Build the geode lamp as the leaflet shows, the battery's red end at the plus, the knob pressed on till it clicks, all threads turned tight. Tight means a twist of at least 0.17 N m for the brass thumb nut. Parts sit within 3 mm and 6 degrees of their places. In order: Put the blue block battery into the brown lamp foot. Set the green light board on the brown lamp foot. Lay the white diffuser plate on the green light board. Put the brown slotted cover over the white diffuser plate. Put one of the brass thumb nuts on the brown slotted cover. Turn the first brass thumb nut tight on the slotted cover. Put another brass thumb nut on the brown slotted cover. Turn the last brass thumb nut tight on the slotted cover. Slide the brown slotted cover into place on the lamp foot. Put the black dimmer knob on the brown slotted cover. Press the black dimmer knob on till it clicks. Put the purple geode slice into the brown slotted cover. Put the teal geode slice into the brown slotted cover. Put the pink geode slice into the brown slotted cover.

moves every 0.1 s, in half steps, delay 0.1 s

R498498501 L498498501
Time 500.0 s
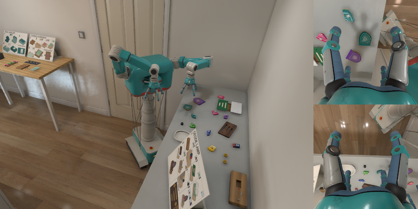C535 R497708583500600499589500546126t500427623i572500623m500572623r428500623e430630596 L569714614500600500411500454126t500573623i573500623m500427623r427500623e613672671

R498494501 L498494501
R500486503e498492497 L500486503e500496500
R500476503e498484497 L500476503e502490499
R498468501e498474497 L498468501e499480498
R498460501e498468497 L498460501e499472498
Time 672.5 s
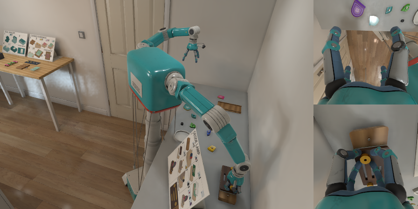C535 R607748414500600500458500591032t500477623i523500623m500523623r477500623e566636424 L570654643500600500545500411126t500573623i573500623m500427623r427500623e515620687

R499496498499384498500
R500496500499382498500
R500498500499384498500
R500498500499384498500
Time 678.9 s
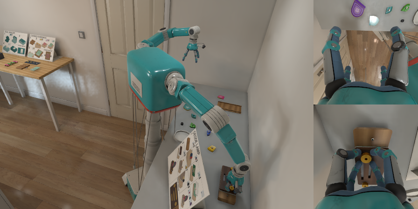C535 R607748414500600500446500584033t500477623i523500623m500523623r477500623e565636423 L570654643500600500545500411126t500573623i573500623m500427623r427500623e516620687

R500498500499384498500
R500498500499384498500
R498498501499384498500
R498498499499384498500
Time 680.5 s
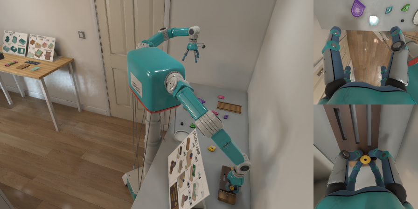C535 R607748414500600500537500407023t500482623i517500624m500518624r481500624e559641421 L570654643500600500545500411126t500573623i573500623m500427623r427500623e515620687

Rt500506496i490500494m500489494r513500494
Rt500511493i484500491m500482490r520500490
Rt500512493i483500490m500481489r520500489
Ri484500491m500483490r520500490
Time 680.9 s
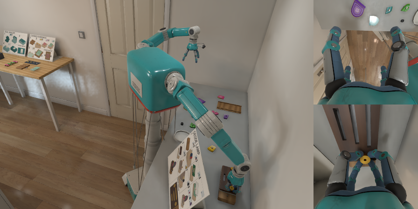C535 R607748414500600500537500407019t500484623i515500622m500516623r482500623e559641421 L571654643500600500545500411126t500573623i573500623m500427623r427500623e515620687

hold
R498496501
Ri485500492m499483491
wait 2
R498496501500548500500
R498496501500598500500
R498496501500614500500
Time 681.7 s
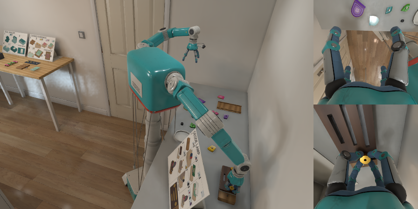C535 R607748414500600500513500401019t500484622i515500623m500516623r483500623e559641421 L571654643500600500545500411126t500573623i573500623m500427623r427500623e515620687

R501496502500616500500i484500491m499482490
R501496502500616500500t500512494i482500491m499481490r520500490
R501496502502616499500t500514493i480500489m499478488r522500488
R501496502502618499500t500515492i478500487m499476486r524500486
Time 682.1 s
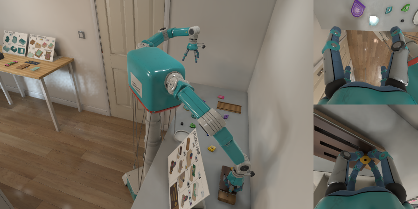C535 R607748414500600499432500427019t500484622i515500623m500516623r483500623e561639422 L570654643500600500545500411126t500573623i573500623m500427623r427500623e515620687

R501496502502616501500i477500486m499476485r524500486
R501496502501616502500m499476485
R501496502500618500500m499476485
R501496502500618500500
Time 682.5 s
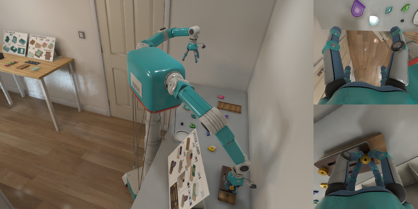C535 R607748414500600500400500506018t500484622i515500623m500516623r484500623e563638423 L570654643500600500545500411126t500573623i573500623m500427623r427500623e515620687

R501496502500616500500
R502496501500616500500e504502501
R502496501502616499500
R501496502502616499500
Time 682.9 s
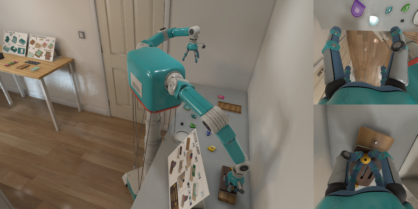C535 R607748414500600500441500580018t500484622i515500623m500516623r484500623e565636423 L570654643500600500545500411126t500573623i573500623m500427623r427500623e515620687

R501496502501616502500
R500496500501618502500
R500496500501616502500
R500496500500616500500
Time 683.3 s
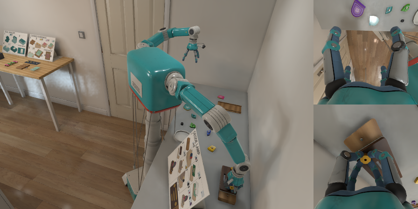C535 R607748414500600500524500597018t500484622i515500623m500516623r484500623e566635424 L571654643500600500545500411126t500573623i573500623m500427623r427500623e515620687

R500496500500616500500
R500496500502616499500
R500496500501608502500t500512494i482500490m499482490r518500490
R498496501501568502500t500504498i494500497m500493497r507500497
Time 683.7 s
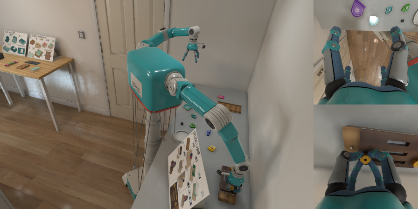C535 R607748414500600500590500544018t500484622i515500623m500516623r484500623e568635425 L570654643500600500545500411126t500573623i573500623m500427623r427500623e515620687

R498496501500524500500t500499500i501500500m500501500r499500500
Rt500498500i502500500m500502500r498500500
Rt500497500i503500500m500503500r497500500
Rt500496500i504500500m500504500r497500500
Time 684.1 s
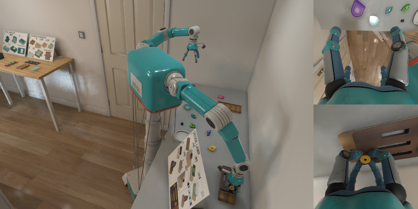C535 R607748414500600500597500525023t500482623i517500623m500518623r481500623e569634425 L570654643500600500545500411126t500573623i573500623m500427623r427500623e515620687

Rt500496500i505500500m500504500r496500500
Rr497500500
Ri503500500m500502500
hold
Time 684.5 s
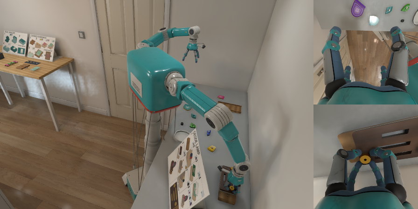C535 R607748414500600500597500525031t500477623i522500623m500522623r477500623e569634425 L570654643500600500545500411126t500573623i573500623m500427623r427500623e515620687

R499498498500492500500m500501500
R499498498500452500500
R498498501499408498500
R498498501499386498500
R500498500500384500500
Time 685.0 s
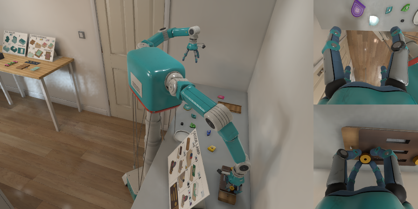C535 R607748414500600500582500558032t500477623i523500623m500523623r477500623e568634425 L571654643500600500545500411126t500573623i573500623m500427623r427500623e515620687

R498498499500386500500
R498498499499384498500
R498498499499384498500
R500496500499384498500
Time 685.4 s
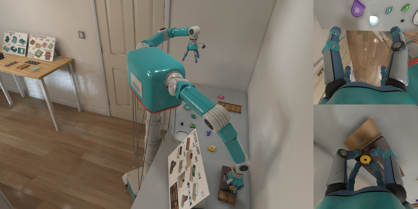C535 R607748414500600500508500600032t500477623i523500623m500523623r477500623e567635424 L571654643500600500545500411126t500573623i573500623m500427623r427500623e515620687

R500496500499382498500
R498498501500382500500
R500498500500384500500e486512494 Le500500500
R499498498499384498500
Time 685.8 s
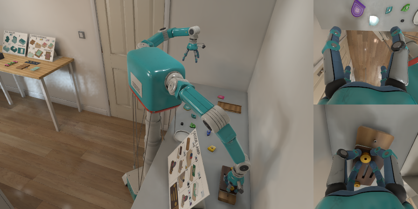C535 R607748414500600500428500569032t500477623i523500623m500523623r477500623e565636424 L570654643500600500545500411126t500573623i573500623m500427623r427500623e515620687

R498498499499384498500
R500498500499384498500
R500498500499384498500
R499498498499384498500
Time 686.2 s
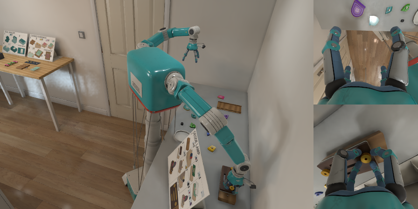C535 R607748414500600500401500489032t500477623i523500623m500523623r477500623e563638422 L570654643500600500545500411126t500573623i573500623m500427623r427500623e515620687

R499498498499382498500
R498498499499384498500
R498496501499384498500
R500496500500382500500
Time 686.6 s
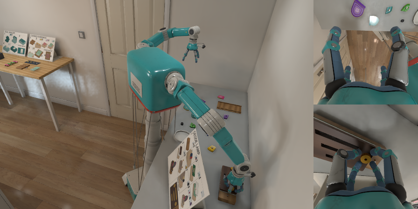C535 R607748414500600500444500417032t500477623i523500623m500523623r477500623e561639422 L570654643500600500545500411126t500573623i573500623m500427623r427500623e515620687

R500498500498384501500
R500498500499392498500t500503500i496500500m500496500r505500500
R498498501499432498500t500504500i495500500m500495500
R499498498500476500500t500504500i495500500m500495500r506500500
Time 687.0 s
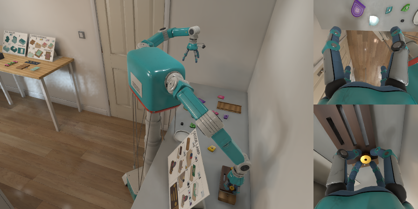C535 R607748414500600500527500404031t500478623i522500623m500522623r478500623e559641421 L571654643500600500545500411126t500573623i573500623m500427623r427500623e515620687

Rt500504500i495500500m500495500r506500500
Rt500504500i495500500m500494500r506500500
Rt500499500i495500500m500499500r501500499
Rt500505497i491500495m500491495r511500494
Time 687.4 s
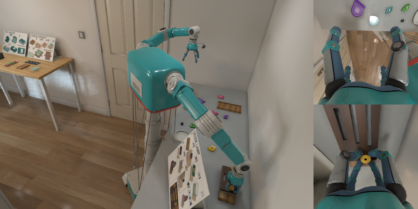C535 R607748414500600500537500407022t500482623i517500624m500518624r482500625e559641421 L570654643500600500545500411126t500573623i573500623m500427623r427500623e515620687

Rt500512494i483500490m500482490r519500489
Rt500512494m500482490r520500489
Rr519500490
Rt500510495
Rr518500491
